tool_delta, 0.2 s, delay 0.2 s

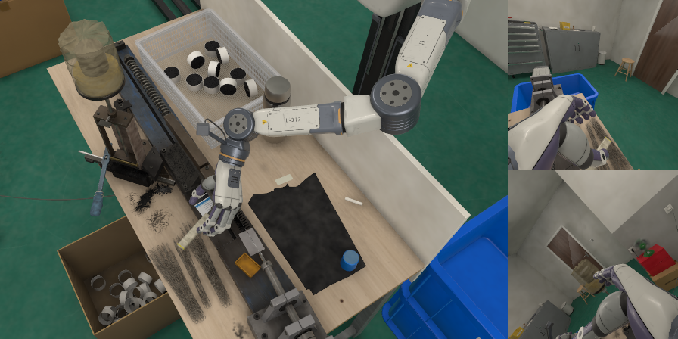R -201 692 980, 25 9 -96, -96 -8 -26, 96, tips 15 -12 123, 21 106 124, 4 106 125, -13 107 122, -28 104 102. L -111 945 496, -63 74 -23, -34 0 94, 62, tips 15 -11 125, 21 -86 126, 4 -90 125, -12 -88 122, -28 -90 109. Camera 1163, 1 84 55, 100 -1 0

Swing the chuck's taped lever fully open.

R500500500 L502509534500500500501t500503500i500501500m500504500r500502500l500501500
